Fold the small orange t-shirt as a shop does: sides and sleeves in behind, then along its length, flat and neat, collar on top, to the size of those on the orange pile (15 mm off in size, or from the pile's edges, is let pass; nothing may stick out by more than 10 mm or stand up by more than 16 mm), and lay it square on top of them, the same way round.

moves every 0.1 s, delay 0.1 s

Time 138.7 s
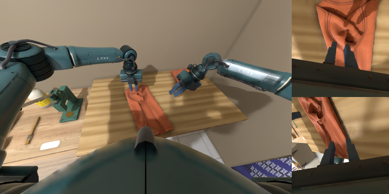C549 R537594338445583493583555511028e618547286 L485605354503600500600497498019e423534311 E500549

R514493493501495492500 L508509497500507502500
R512494494501496493500 L505510498500505501500
R509496496501497495500 L503511499
R505497498 L501511500e502502500
R503499499500499499500 L500512500
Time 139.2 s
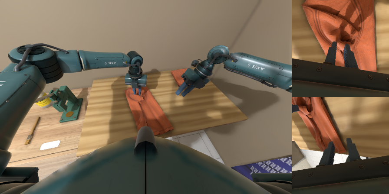C549 R544591334457590492588543519031e619543284 L489610352500600500599500486019e427537312 E500549

R502499500500500499500 L500513500
L500515500
R500500500 L500514500500500500497
L500513500
R501500500 L500511500
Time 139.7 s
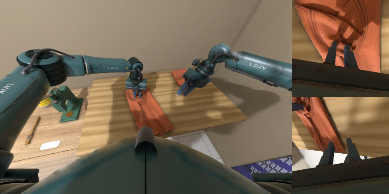C549 R545590334459591491589542519031e619543284 L489618352500600500599500486017e429540312 E500549

R501500500500500499500 L500508500
L500506500
R500500501 L499505500
R501500501
L499503500500500501503
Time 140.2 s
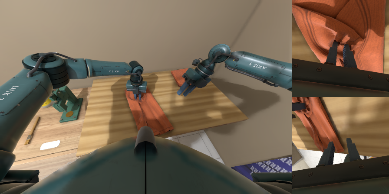C549 R546590334460591491589541519031e619543284 L489621352500600500599500487016e429542312 E500549

R501500500
L500500500500500500500
L500497500
L499492501
L499488501
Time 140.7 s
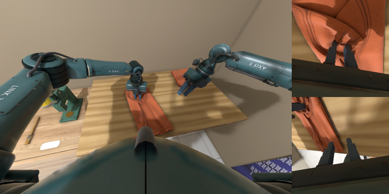C549 R546590334460591491589541519031e619543284 L489621352500600500599500486018e429542312 E500549

L499485501500500500497
L499483501
R501500500 L499483501
L499486501
L499489501
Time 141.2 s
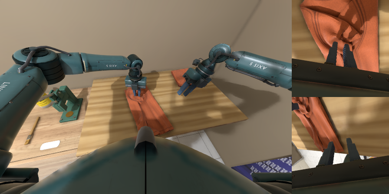C549 R546590334460591491589541519031e620543284 L488613352500600500599500486015e428538312 E500549

L499493500
L499497500500500500503
L500499500
hold
hold
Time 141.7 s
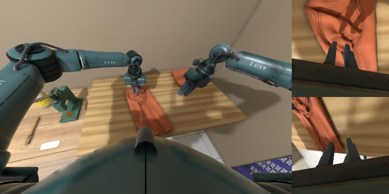C549 R546590334460591491589541519031e620543284 L488609353500600500599500486018e427536312 E500549

hold
hold
R496502497500499498504 L500501502500497500506
R491504493501498497515 L500501503500494500524
R483507488501498495500e495495507 L501502504500490500500
R477511483502497494519e491497511 L501502506500486500530
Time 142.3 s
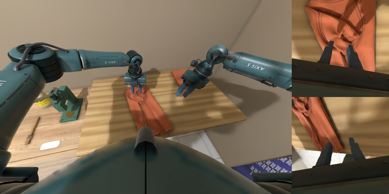C549 R544592332463592492590538521045e619543285 L488610354500600500600500493038e428536312 E500549

R472514478502496492500 L501503508500483500500
R469517475502495491521 L502504509500482500530
R467518474503495491500 L502504509500483500500
R466519473503495491519 L501504508500484500521
R468520474503495491500 L501505506501487500500
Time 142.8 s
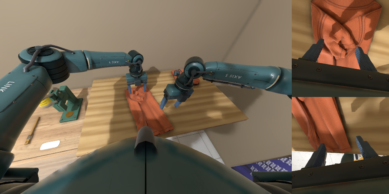C549 R528600320479598494593522530080e610543294 L489612358500600499597500524083e431538313 E500549

R471520476502496491512 L501506505501490500505
R477519481502496493500 L501507504500494500500
R482518485502497494504 L500508503500497500500
R487518489502498495500 L500510502500498500500
R490517492502498497500e482503508 L500511502
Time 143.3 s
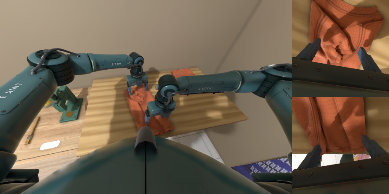C549 R515611309494600497593507537101e594546305 L489615360500600500593500537092e434540313 E500549

R493516495501498498500e488504505 L501511502500499500500
R496514497501499498500 L501509501
R498511498 L500507501
R500508499 L500506500
R500506500 L500506500
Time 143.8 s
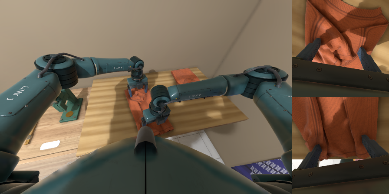C549 R512618307498600499592502538101e587549308 L489620361500600500592500539092e436543313 E500549

R500506500 L500505500
R500504500 L500504500
R500503500 L500503500
L500503500
hold
hold
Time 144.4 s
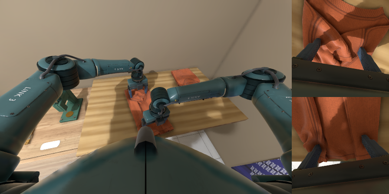C549 R512620307498600500592502538101e587551308 L489622361500600500592500538092e436544313 E500549

R499502499 L499503499
R498502498 L498503498
R495502496499501501500 L497503497500501500500
R493502495 L495503496
R491502494499501500500 L494503495500501500500
R490502493499502500500 L493503494500502500500
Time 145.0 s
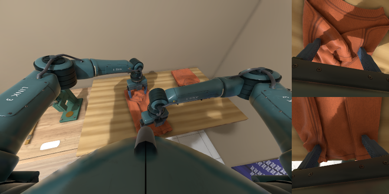C549 R510621306498600499593502538101e585551308 L488622360500600500593500537092e434544313 E500549

R489501492500502501500 L492503493500502500500
R489501491500502501500 L491504493500502500500
R488502491499502501500 L491504493500502500500
R489502492499502501500 L492503493499502500500
R490501493499502501500 L492503494
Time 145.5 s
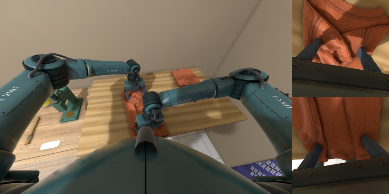C549 R504621302498600499594502534101e579552310 L485622356500600501594500534092e429543312 E500549

R492501494 L494504495500501500500
R495502496 L496503497500501500500
L497503498
hold
hold
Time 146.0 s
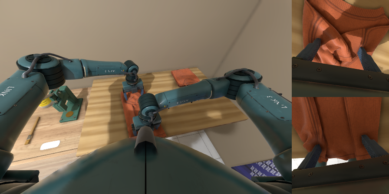C549 R502621300498600499594502533101e576553311 L483622355500600500595500532092e426542312 E500549

R498502499500501500500 L498504499
R496502497 L497504498
R493501495499501501500 L495503496500501500500
R492501494499502501500 L494503494500502500500
R490501493 L493504493e492496498
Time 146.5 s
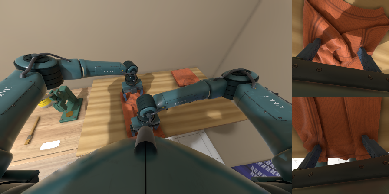C549 R500620298498600499595502531101e574554311 L482622354500600500595500531092e425542311 E500549

R489501492500502501500 L492504493500502500500
R488501492500502501500 L491504492499502500500
R488501492499502501500 L491503492499502500500
R488502492499502501500 L491504493500502500500
R489501492500502500500 L492504493500502500500
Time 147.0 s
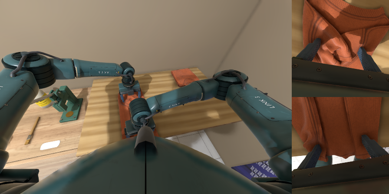C549 R494621294498600499596502528101e568555312 L478622350500600500596500528092e420540310 E500549

R488501491500502500500 L492503492
R488502491500502501500 L492504492499502500500
R489501492500502501500 L492504492
R490501493499502501500 L492504493500502500500
R491501495 L493504494
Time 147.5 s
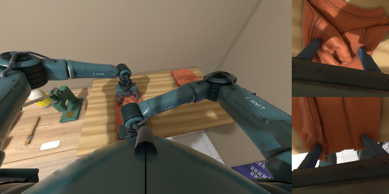C549 R488621290498600500597502524101e561557312 L474622347500600500597500525092e416540309 E500549

R493501495500501501500 L494504495
R496501497 L496504496499501500500
R498501498
L498504498
hold
R499501500499500500500 L498504499
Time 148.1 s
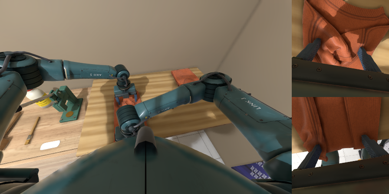C549 R486621288497600500597502523101e558557312 L473622345500600500597500523092e413539308 E500549

hold
hold
R500498500 L498500499
R500493500 L498495499
R500487500 L499489500
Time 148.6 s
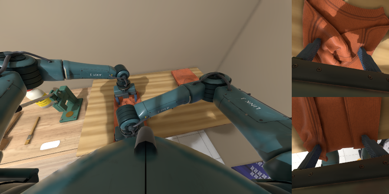C549 R486620288498600499597502523101e558557312 L473622345500600500597500523092e413539307 E500549

R500482500 L500483500
R499481500 L500481500
R501483501500502500500 L500482500500499500500
R505485503500508502500 L501484499500496498500
R511488505500515504497 L501486497500493496500
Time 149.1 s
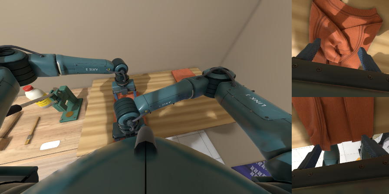C549 R486611288497600499598503522101e558553313 L472613345500600500597500523092e412535307 E500549

R520488509501518504500 L501487495500492496500
R529488514501518503496 L501487494500492496495
R536489517501518504500 L501487492500492496500
R540490519500518504495 L502488491500491496492
R542490520500518504500 L502489490500491496500
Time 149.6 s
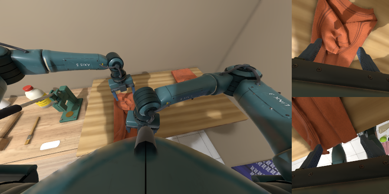C549 R499605294490599503599510491094e577550311 L473606342507600501593493537087e406532304 E500549

R542491520501518503495 L502489489500492496497
R539492519501518503500 L502491488501492496500
R534494517501518504497 L502493488500491496497
R526496514500519504500 L502495488500491495500
R519498511500518504497 L502497489500492495500e489496492
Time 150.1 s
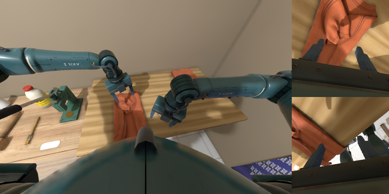C549 R520600304484598509589518458081e604548299 L474600336514599503585486552078e401530300 E500549

R511499508500514507500 L502499489501491492500
R506500506501511511497 L502501488501490489496
R504502505501510514500 L502503487501490487500
R504503504500510514500 L503503486502490487497
R504503504500509514500 L503504485502490487500
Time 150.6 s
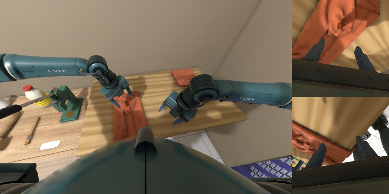C549 R526600308471594515571532437075e616549287 L475600329530595508570472565074e392532293 E500549

R503503504500509514495 L503504484501490486500
R502504503500509513500 L503505483501490486500
R502504503501510513500 L503505484502490487496
R502504503500510514500 L503505485502490487500
R503504503500509514496 L503505485501490487500
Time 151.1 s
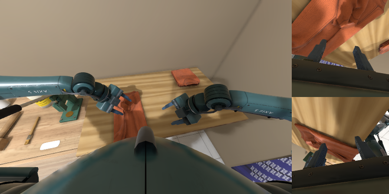C549 R528602310451584522548547426070e625552273 L477602321550584519547455576067e381538282 E500549

R502505502500509514500 L503505486501490487500
R501504501500510514500 L503504488502490487500
R501503502500510514500 L502503490502490487500
R501503502501509513500 L501503491501490487497
R501503501501509513500 L501503494501490487500
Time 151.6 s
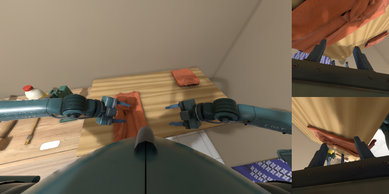C549 R528604311435569533520557420066e630553261 L478604313564569532519444581067e375546271 E500549

R501501500500509513500 L501502496502491487500
R500500499500506508500 L500501498502495492500
R500500500500502503500
hold
hold
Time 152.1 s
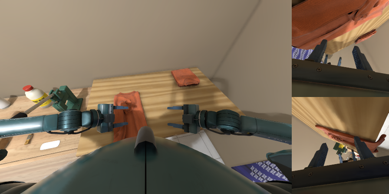C549 R529604312429557542500559419066e632554255 L479605311571557542500441581064e372552263 E500549

L500500500 B499500501
B491501508
B476501522
B460500536
B450500545
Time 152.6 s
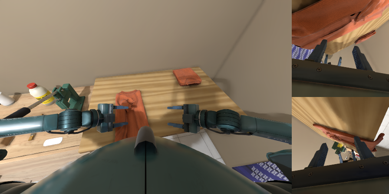C549 R529605311429557541500558419066e632554254 L479605311571557542500441581064e372552262 E500549

B447500548
B451500545
B462500536
B477500522
hold
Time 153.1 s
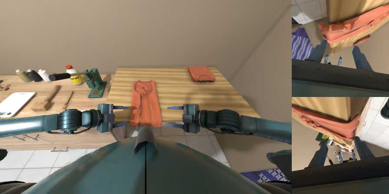C549 R529604312429557542500559419066e632554256 L479605312571557542500441580064e372552263 E500549

L501501502499500500500
hold
hold
hold
hold
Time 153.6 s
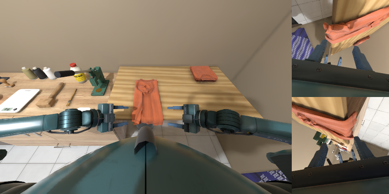C549 R529604312429557541500559419066e632554255 L479605311571557542500441581064e372552263 E500549

R500502499502500500500 L499502499502500500500
R501505497504500500504 L498504498504500500503
R502508496506500500500 L497507496506500500500e499513487
R503510495508500500504 L497510495508500500500e498520480
R502510495508500500500 L497510495508500500500e500524476
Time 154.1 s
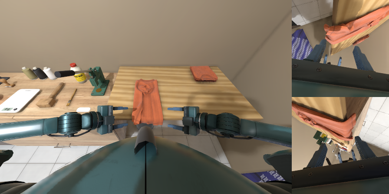C549 R529606311429554545500563423070e632555253 L478606311571555545500437578067e372555260 E500549

R501509496507500500500e499511489 L497508496507500500500e501524475
R500508497506499500500e498516485 L498507497506500500500e502523475
R501507497506500500500e497520480 L498507497506500500503e504523474
R502509498508500500500e495523475 L498509497507500500500e507525470
R502511498509500500504e492526471 L498510497509500500503e509526467
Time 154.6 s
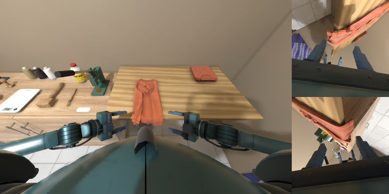C549 R530611309429548551500573432074e631562245 L477610309571548552500427568067e373567247 E500549

R501512499510501500500e490527470 L499511498510500500500e512526467
R501512500510501500504e488526472 L500511499510500500500e514525469
R500513501511501500500e486524474 L500511500511500500500e515523471
R500514501512500500500 L500512500512500500500e516520474
R499514500512500500500 L501512500512500500500e516518477
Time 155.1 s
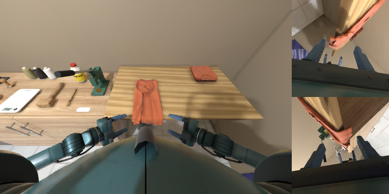C549 R530617309429538559500584446078e626576231 L476616308571538560500416554070e379580230 E500549

R499513501511501500500 L501512499511500500500
R499511501510501500500 L501511499510500500500
R499510501509500500500 L501509500509500500500
R500508501507500500500 L501506501507500500500
R500505501505500500500 L501504500504500500500
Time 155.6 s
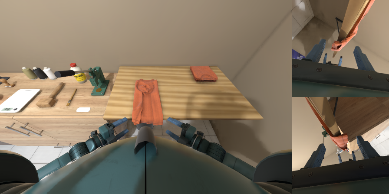C549 R530624309429525566500594465078e619585223 L476622308570525566500406535070e386588221 E500549

R500503500 L501503499502500500500
hold
R500500500500500500500 L500500500
hold
hold
hold
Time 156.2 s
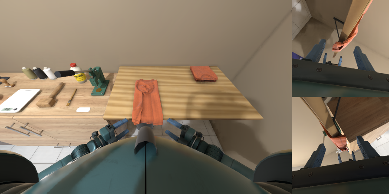C549 R530626309429522567500595469078e617586222 L477623308570522567500405531070e387589220 E500549

hold
L500499502
hold
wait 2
R497500502 L502500501
R494500504 L505500503
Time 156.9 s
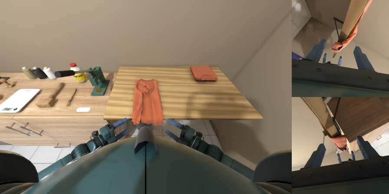C549 R530626310429522567500595469078e617586222 L477623309570522567500405531070e387589220 E500549

R491500507 L508500506
R489501509500500500497 L510500508
R488501511 L511500509
R488500511 L511500509
R489499511 L511500509e513512504
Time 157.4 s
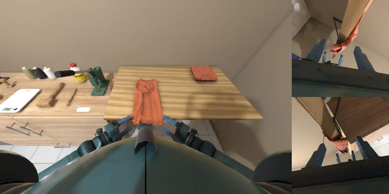C549 R524626314429522567500595469075e614591225 L482623312570522567500405531070e390593223 E500549

R490500511 L512500509500500500497
R490501512 L513499509
R490501512500500500495 L512500509
R492499509e491509505 L509500507
R495499506500500500492e493507501 L506499505500500500491e509507500
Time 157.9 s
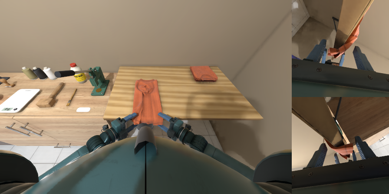C549 R519626320429521567500595469070e610596231 L488623317570522568500405531067e397599226 E500549

R498497502e495503498 L503497501e507504496
R500495498500500500491e499500495 L500496497500500500491e503500494
R501496495e501499493 L499496495e500499494
R502496494500501499491e501499493 L499497495500500500492e500499494
R502496494e501498493 L499498497e501500494
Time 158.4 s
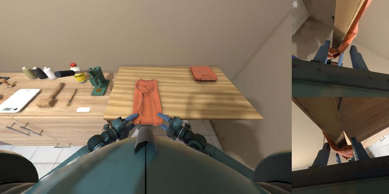C549 R518624320429522567500595469049e608597230 L489621317570522568500405531045e400601225 E500549

R501497494500500500490e501498493 L499497498500500500492e501500496
R501497495e500499495 L499497499e500499497
R501497497 L499499499e500499498
R501499498 L499500499e500499499
hold
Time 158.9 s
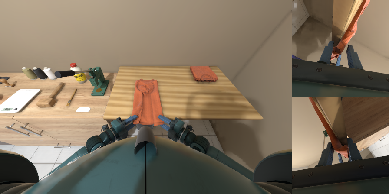C549 R519622317429522567500595469034e609597227 L488620316570522568500405531033e400601223 E500549

hold
hold
R500499498500500500492 L500500499500500500492
R500498496500500500490 L500500497500500500483
R500499496500500500490 L500500497
R499499497500500500490 L500501498500500500490
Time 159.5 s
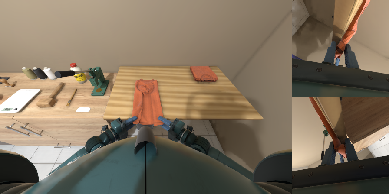C549 R519622316429522567500595469022e609596226 L488621315570522568500405531018e400601222 E500549

R500500498500500500490 L500502499500500500493
R500501498500500500495 L500502498
hold
L500501500
R500501500500500500495 L500501500500500500495
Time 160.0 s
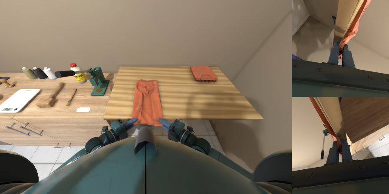C549 R519622315429522567500595469009e609596225 L488621314570522568500405531009e400600221 E500549

L500501500500500500495
hold
hold
hold
L500502500499500500490
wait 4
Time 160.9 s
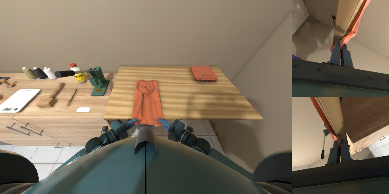C549 R519622315429521567500595470005e609596225 L488621314570521568499405531004e400600222 E500549

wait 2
R500501500498500500500 L500501500498500501500
R500499500496500500500 L500500500496500501500
R500496500493500500500 L499497499494500500500
R501494499491500500500 L499494499491500500500
R501491499490500500500 L499492499489500500500
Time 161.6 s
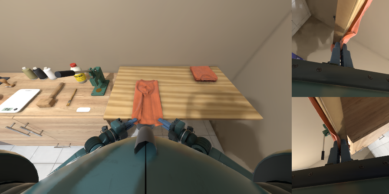C549 R519621315429525566500594465005e608596224 L488620314570525567500406535004e400601221 E500549

R500489499488500500500 L499490499488500500500
R500488499487500500500 L499488499488500500500
R500487499487500500500 L499487499487500500500
R500487499487500500500 L499488498487500500500
R500488499487500500500 L499489499487499500500
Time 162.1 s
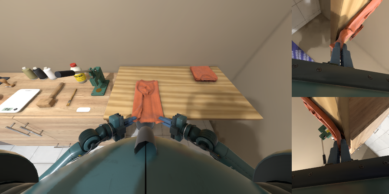C549 R519615314429539559500584445005e607598224 L487615313571539559500416555004e403603222 E500549

R500488499487500500500 L500489499487499500500
R500488499488500500500 L500488499487500500500
R500488500487500500500 L500487499487500500500
R499487500486500500500 L500487499487500500500
R500486499486499500500 L500486500487500500500
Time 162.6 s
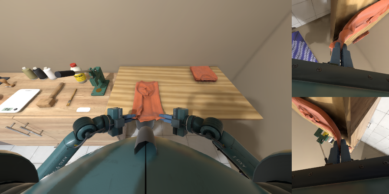C549 R519609313429552548500568427005e606599232 L487608313570552549499432573004e405605230 E500549

R500486499487499500500 L500485499487500500500
R500486499488500500500 L500486499487500500500
R499485499488500500500 L500486499488500500500
R500485499489500500500 L500485499489500500500
R500485499489500500500 L500484498489500500500
